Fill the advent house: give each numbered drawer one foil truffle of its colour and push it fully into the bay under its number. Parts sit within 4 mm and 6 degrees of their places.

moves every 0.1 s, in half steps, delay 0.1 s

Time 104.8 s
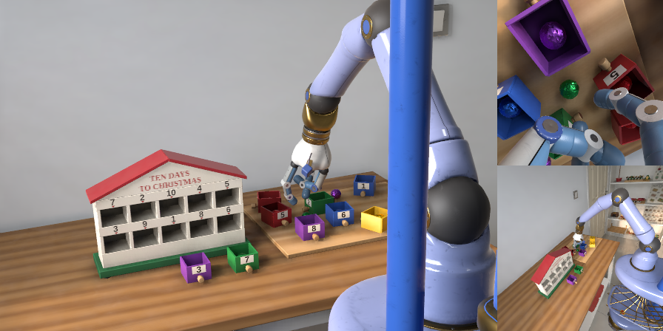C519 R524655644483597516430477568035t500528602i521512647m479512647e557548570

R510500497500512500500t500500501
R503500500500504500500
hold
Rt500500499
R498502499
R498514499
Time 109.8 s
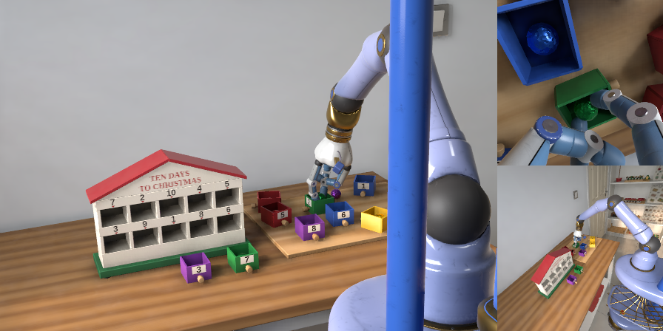C519 R536660661479597512416476548031t500528602i518510650m481510649e566560584

Ri502501500m498501500
hold
Ri499499501m501499501
Rt500500499i497498500m503497500
Ri497498501m503497501
Ri498499500m502498500
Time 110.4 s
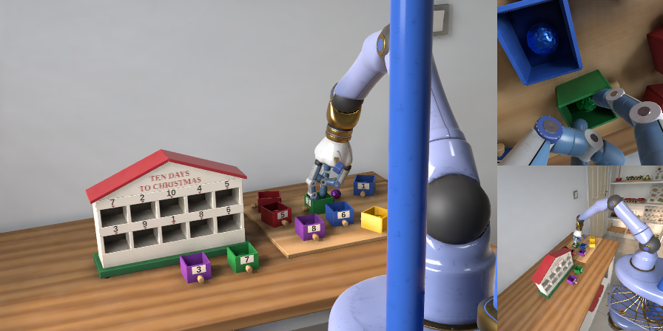C519 R536660661479597512416476548033t500528602i520511650m480510649e566560584

Ri501500500m500501500
Rt500500501m499501500
Ri503502499m498502499
R500498500t500500499m498502500
R500486500t500500499m498502500
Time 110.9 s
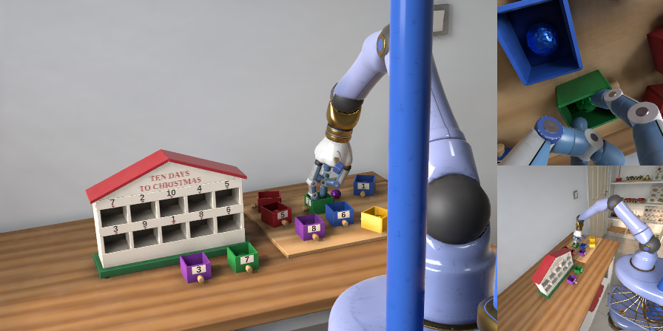C519 R536660661479597512416476548032t500528603i519511650m481510649e566560584

R504474505i501500499m498501499
R518474529t500500501i502501500m498502500
R535482557500502500500i502501500m498502500
R542492570500504500500i502501499m499501499
R543498569i501501499m499501499
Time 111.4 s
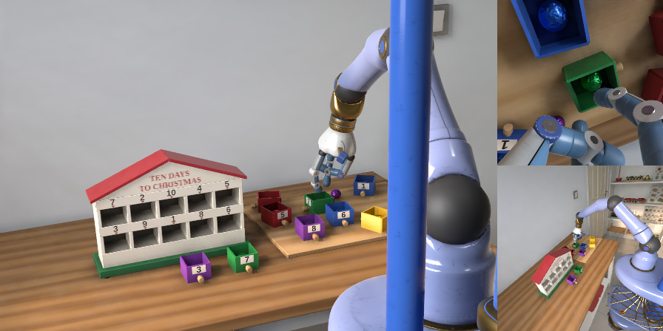C519 R539656667479597512416476548036t500528602i522512649m478512649e568562586

R534502554500502500500t500500499
R522502537i499500499m500500499
R511500519m501499499
Rt500500501
Rt500500501
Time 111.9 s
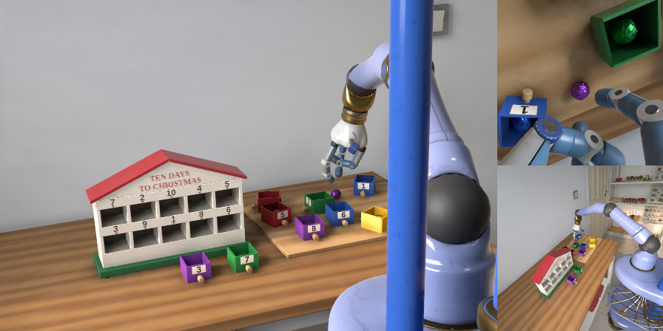C519 R547656679480597511417477550036t500528602i522513647m478513647e570574593

hold
R500502500
R500514500t500500499
R500528500
R500538500
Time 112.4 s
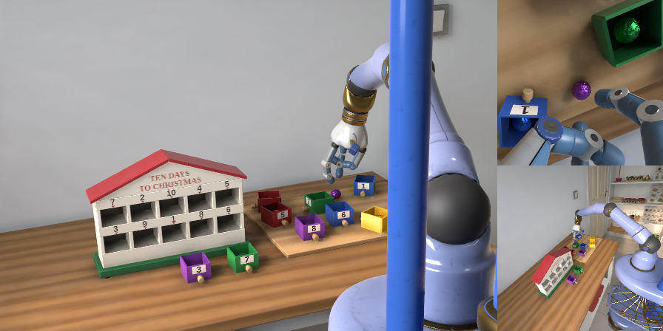C519 R547657679480597512417476550036t500529602i522513647m478512647e570574593

R500540500t500500501
R500530500t500500501
R500518500
hold
Rt500500499
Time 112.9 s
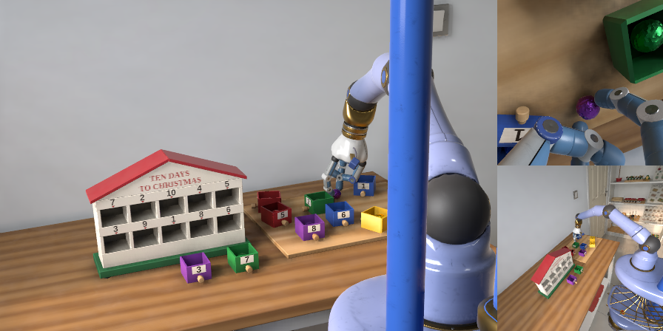C519 R547665679480597512417476550036t500528603i522513647m478512647e570577595

hold
hold
Rt500500501i498498501m503499501
Rt500500501
Ri497499501
R500500500i497499501m502498501
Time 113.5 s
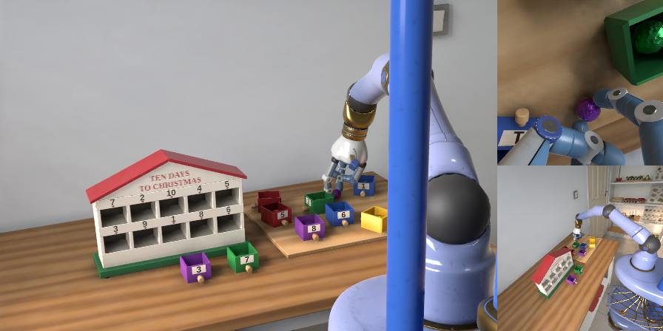C519 R547665679480597512417476550034t500529603i521511648m480512648e570577595

Rt500500499i497499500m502498500
Ri497498500m503498500
Ri496498500m503498500
Rm503499500
Rt500500501
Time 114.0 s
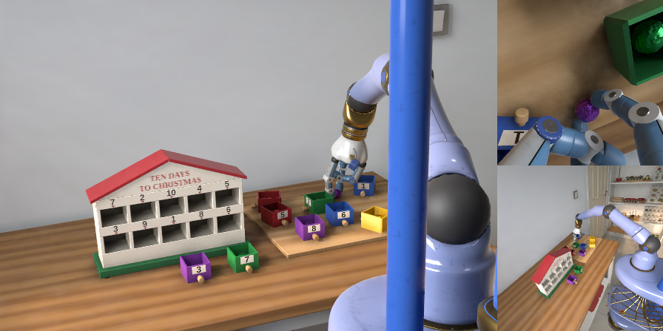C519 R547665679480597512417476550031t500529602i518510649m482510649e570577595

Ri497499499
hold
Rt500500499
R500498500t500499500
R500484500i498499499m502500499
R497466498
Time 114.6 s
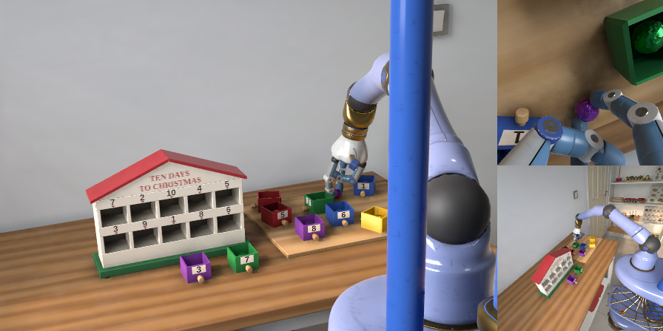C519 R547665679479597512417476550030t500528602i518510649m482510649e570577595

R489444484m502500500
R478434466t500501500i498500500
R462454435500496500500
R443480410500494500500
R434494396500492500500e470428437
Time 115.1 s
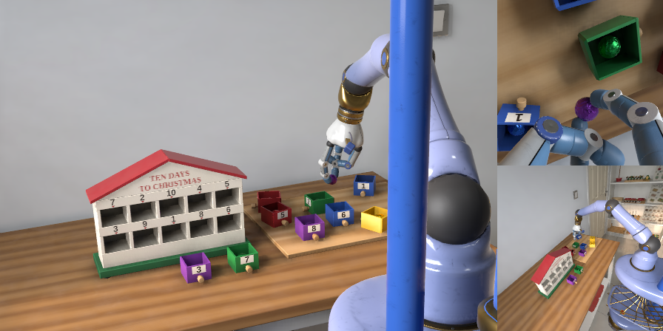C519 R542653672479597512416476549031t500528603i518510650m481510650e569565588

R435496394498492499500e472438438
R435496397498492499500e477448442
R435496397497492500500
R432496395497494500500
R434496396497494500500
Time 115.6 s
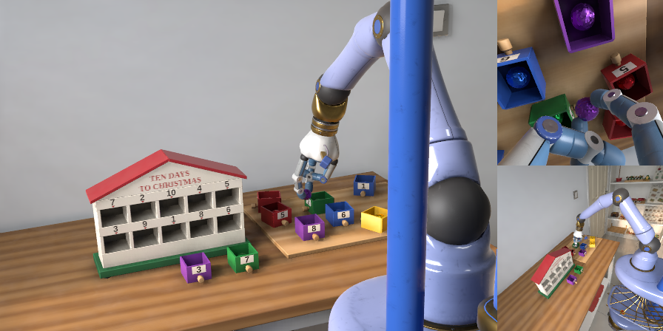C519 R524652644479597512413476543031t500529603i518510650m482510650e562549571

R434498396498492499500
R434498396498492499500
R430498398497492500500
R427498398499492502500
R422500405500494500500
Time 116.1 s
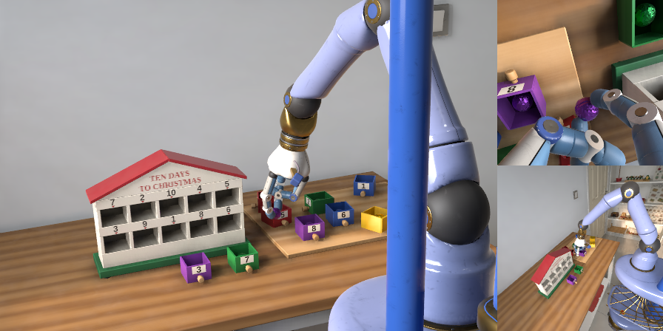C519 R506651616478597510410476538031t500529602i518510650m482510650e556540557

R414504409498494499500
R403508420
R398510429499496502500
R401512442
R411516452499498502500
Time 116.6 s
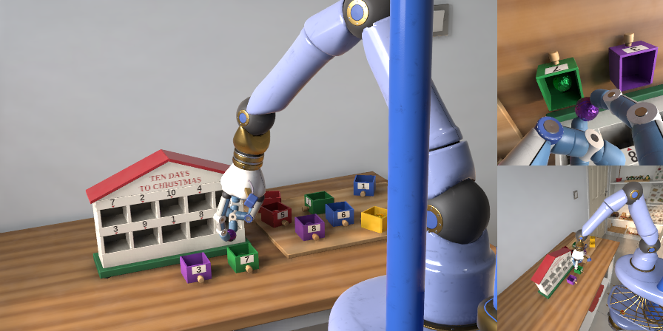C519 R482653593478597509409477533031t500529603i518510650m482510650e546540550

R436522468
R467524484
R489514494
R497504498
hold
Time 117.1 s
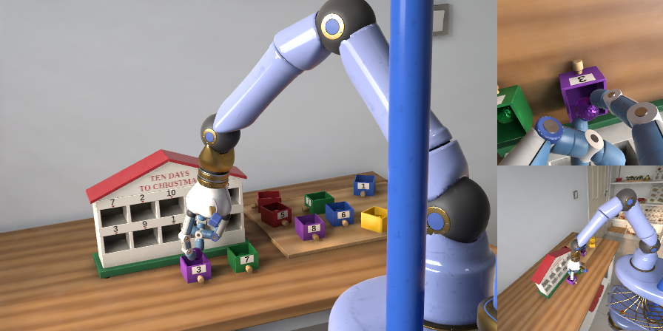C519 R467658586478597508408477533031t500529603i518510650m482510650e536545550

hold
hold
hold
R499506504
R500514507
R500520507
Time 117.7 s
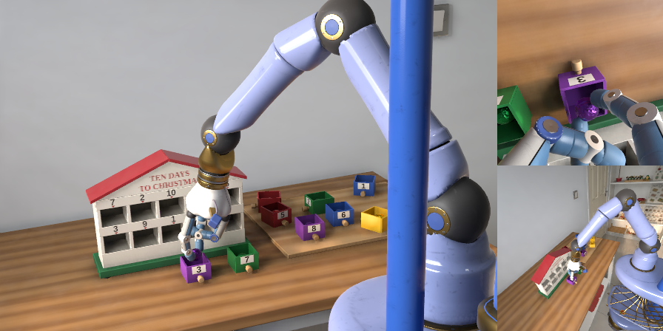C519 R467659586477597508409476533031t500529603i518510650m482510650e536545550

R500522503
R499516502
R500508500
hold
hold
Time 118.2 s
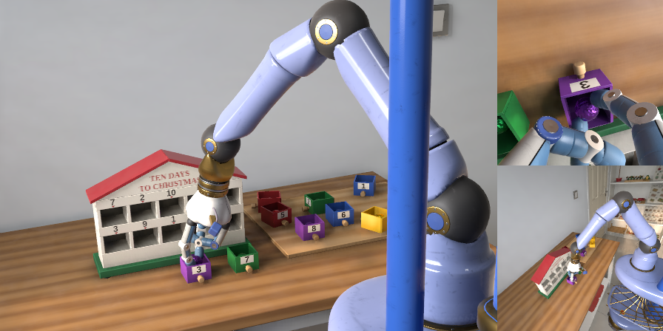C519 R467663587477597508409476533031t500529603i518510650m482510650e534547552

R500500500
hold
Ri503503500m497503500
hold
Ri503503499m497504499
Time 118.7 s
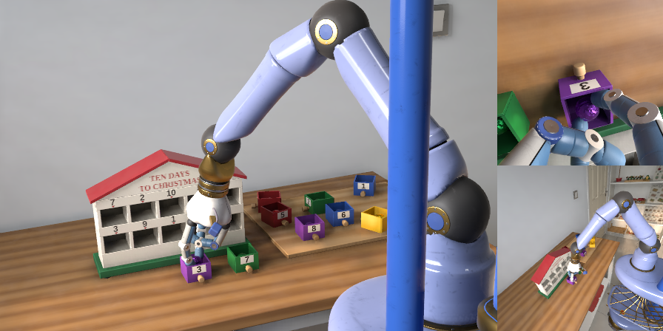C519 R467663587477597508409476533033t500529603i519511650m481511650e534547552

Ri504502499m497502499
Rm496502499
Ri504501499m496501499
Ri505500499m495500499
Rm495499499
Ri504499499m496498499
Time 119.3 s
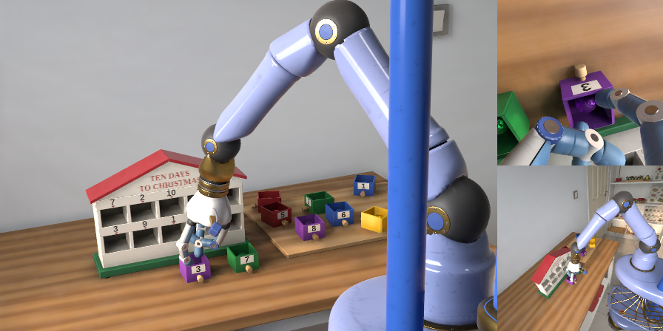C519 R467663587477597508409476533038t500529603i522513647m478513647e534547552

Ri503498499m498498499
Ri501499499m499498500
hold
hold
R502484501i496501501m504501501
R509470505500502500500t500500499i495502500m505502500
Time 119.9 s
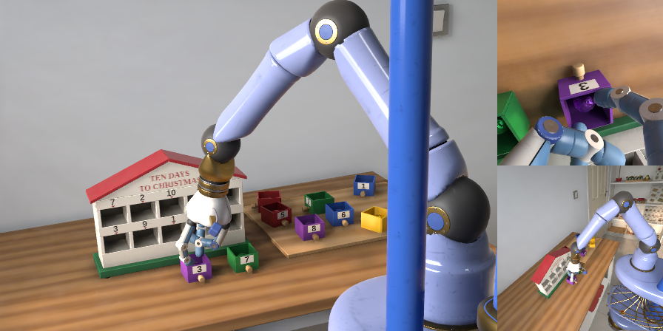C519 R467663587477597508409476533037t500529603i523511645m477511646e534547552

R538466516499510504500i496501501m503502501
R569470528497518508500i500500501m500500501
R594476539495526509500t500500501i502499501m498499501
R604482545494530511500m498499500
R610484547494530511500
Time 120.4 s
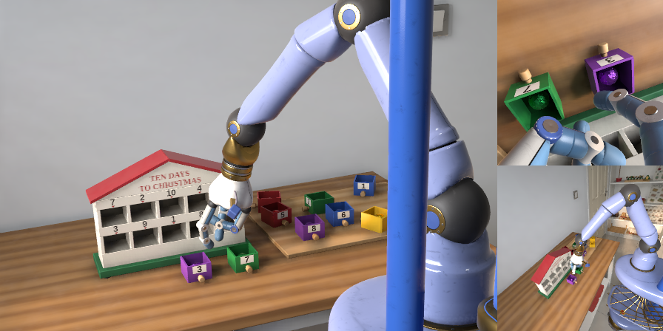C519 R480655593474596509414472544035t500529602i520513647m480513647e545541550

R612484548493530510500i501500500
R612486548491530511500t500500499
R612488548493530512500
R615490548493530512500
R612492548491528511500t500500501
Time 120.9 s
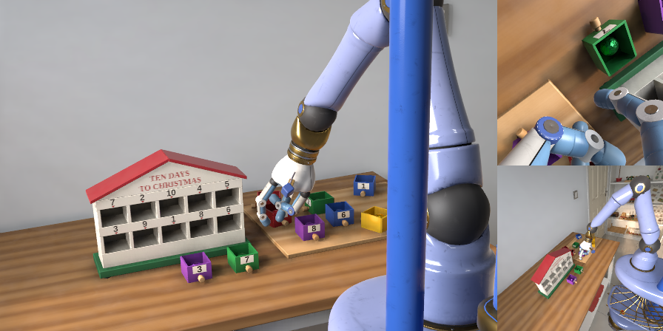C519 R510651606466593512434467567036t500529602i521512647m479512647e564536549

R615494551490530513500
R615496551490530513500
R615500548490530513500
R613502549490528513500t500499499
R615504551487528513500
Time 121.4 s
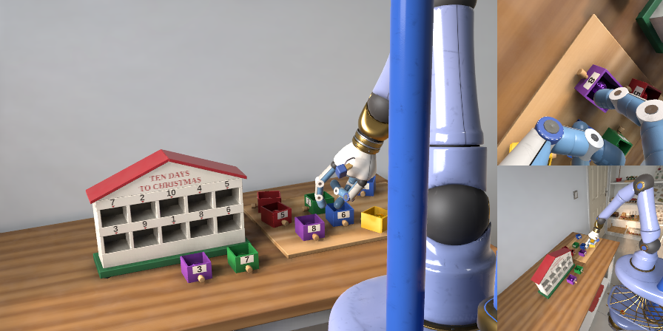C519 R540650618459590515459467585036t500529603i521512647m478512647e577536551

R613504549487528513500
R604504545490528513500
R591506540491524511500
R562514528495516506500
R533522516498508503500
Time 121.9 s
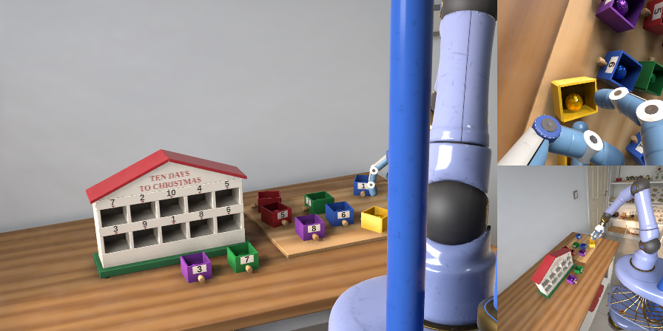C519 R569651630452586517485473595035t500528602i521512647m478512647e589542560

R514516505
hold
hold
hold
hold
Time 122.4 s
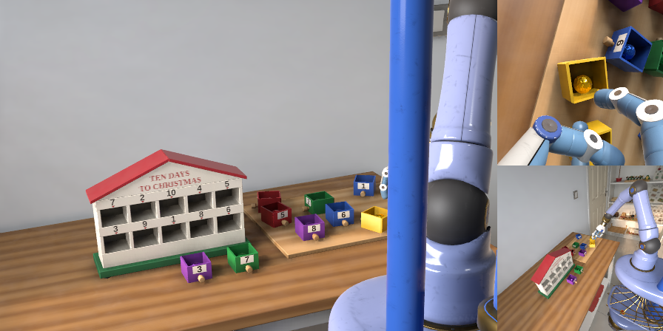C519 R573654632451585518489473596035t500528602i521512647m478512647e592544563

hold
R500524497e499508514
R502548494
R504548495498500499500
R502532497
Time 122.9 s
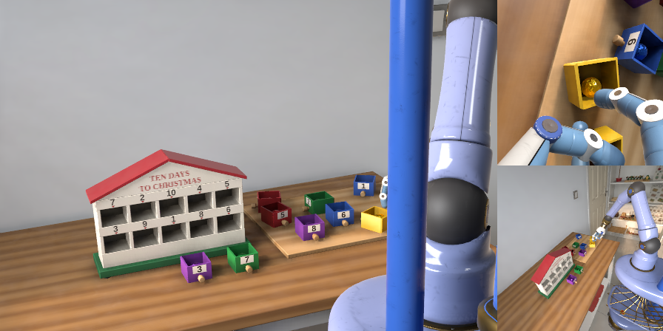C519 R573660632451585517489474596035t500528602i521512647m478512647e592546566

R500518500500500500500
R500512500
R500508500
hold
R499500502
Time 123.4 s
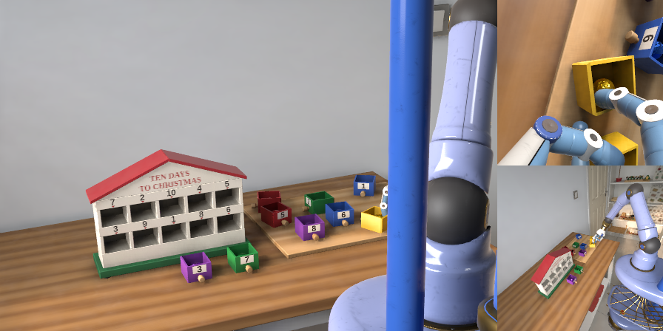C519 R573665631451586517489474596035t500528602i521512647m478512647e594548568

R496500502
R495500504
hold
R499500502
hold
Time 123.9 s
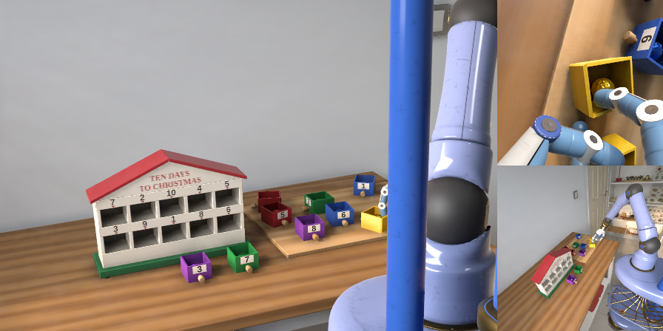C519 R573665632451586517489474596035t500528602i521512647m478512647e593549569

R500496500
R502492497
R505482496t500500499
R505470496t500501500
R504456498
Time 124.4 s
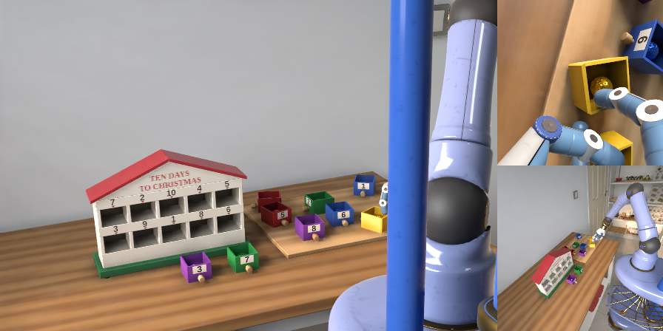C519 R573662632451586517489474596035t500528601i521512647m478512647e593548568

R501450498t500500501
R500464500
hold
Rt500500499
hold
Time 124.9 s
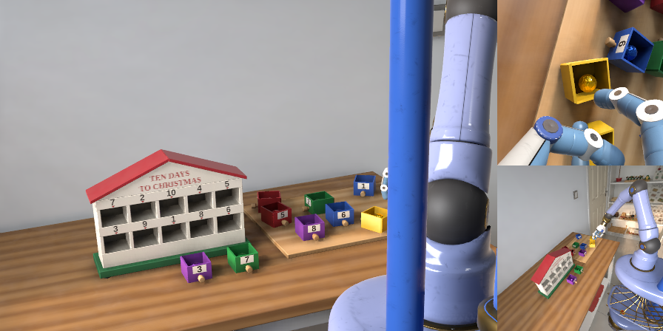C519 R574654631451586517489474596035t500528602i521512647m478512647e591544563

R499500502
R498500503500492497500t500500501
R497500508499482494500
R492500514499468494500
R490500520500456493500
R486500525499442492500t500500499
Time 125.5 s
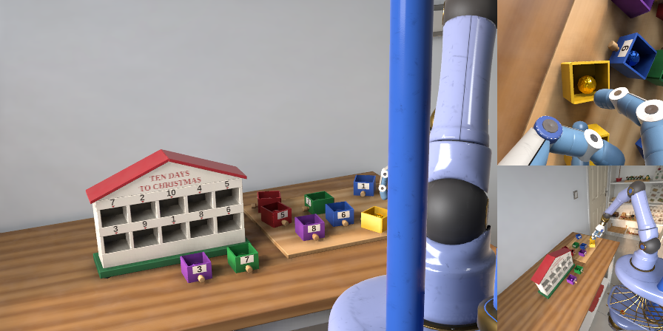C519 R573654633452587511475475594035t500528603i521512647m478512647e590545566

R485498529498434493500
R484500531497430498500
R485502529496430502500t500500501
R485502526495438506500
R489500521495448509500
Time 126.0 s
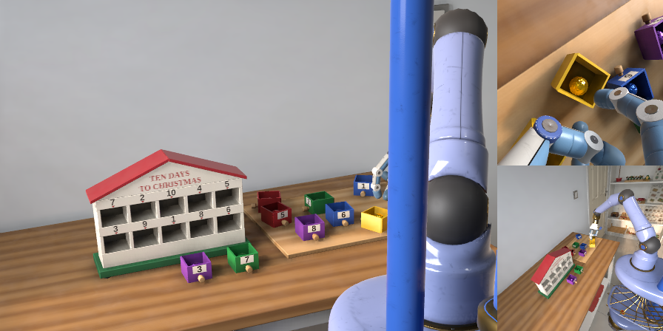C519 R569654639457589481426478563036t500528602i521512647m478512647e589558580

R491500515497464508500
R494500511498476506500t500500499
R496500505
hold
R498500499500500500500t500500501
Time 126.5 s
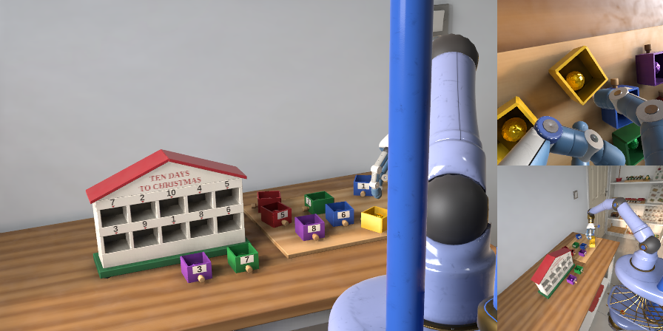C519 R567654643461585466411474539036t500528602i521512647m478512647e589569589

Rt500500501
R500504500
R500526500
R500546500t500500499
R500542500
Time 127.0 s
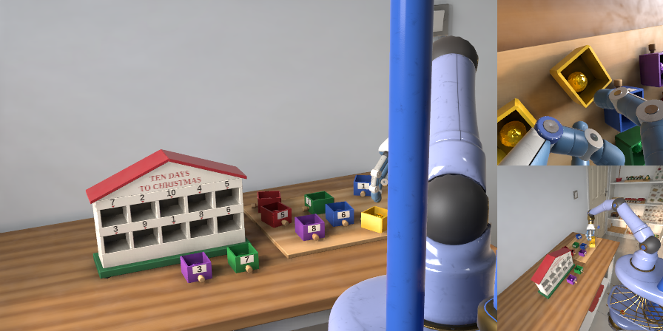C519 R567658643461585466411474539036t500528603i521512647m478512647e589570589

R500526497
R501514498t500500501
R500512500t500500501
hold
R500504500
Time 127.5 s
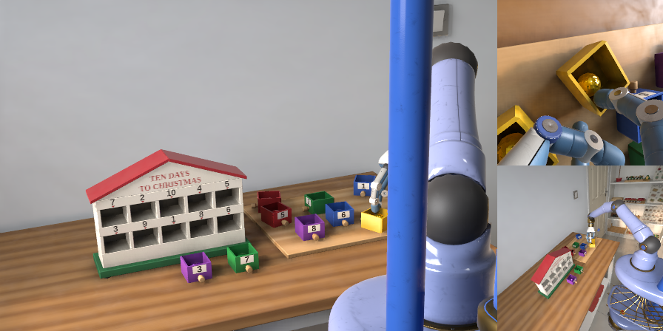C519 R567664643461585466411474539036t500528603i521512647m478512647e589573591

R501500496t500500499
R505500491
R506500489
R505500491
R502498494t500500501
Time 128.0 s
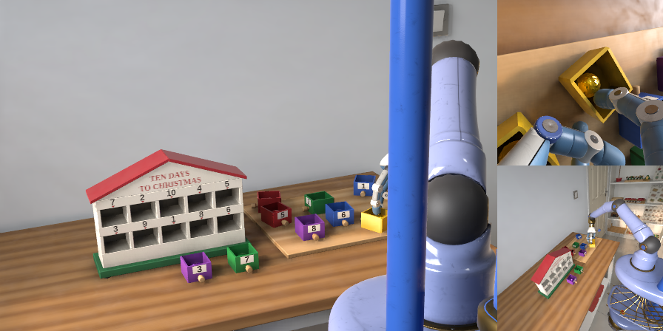C519 R568664641461585466411474539036t500528602i521512647m478512647e590572590

hold
R500496500
R499494504t500500499
R495486509
R493476512
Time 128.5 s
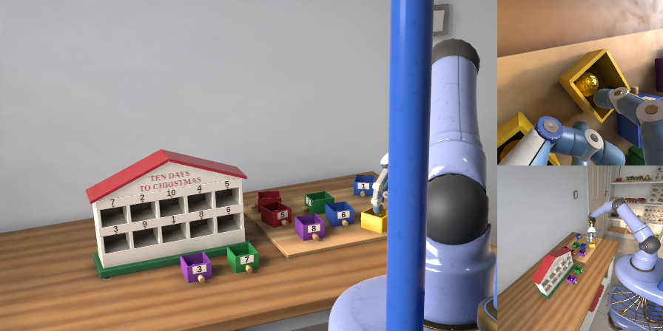C519 R568663641461585466411474539036t500528602i521512647m478512647e590571590

R495460509t500500501
R499452504t500500501
R500466500
R500486500
R500498500t500500499
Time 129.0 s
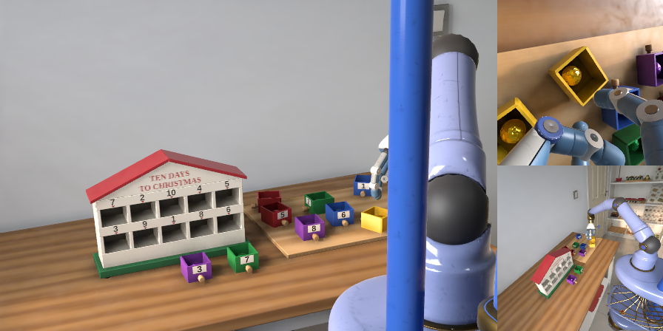C519 R567654643461586466411474538036t500528603i521512647m478512647e589569589

hold
hold
R502500497501508498500t500500501
R503500492502518497500t500500501
R507498485502532494500
R510498480503544492500
